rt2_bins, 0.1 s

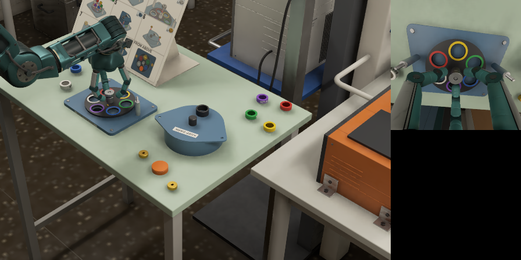R 519 106 933, 0 0 -100, -24 -97 0, 38, tips 0 -28 153, 23 13 152, -23 13 152. Base. Camera -206 -1254 1979, 48 63 -61, 80 -60 1

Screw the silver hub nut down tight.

0 128 128 128 128 128 171 203 128 129 128 127 127 128 129 127 128 128 128 128
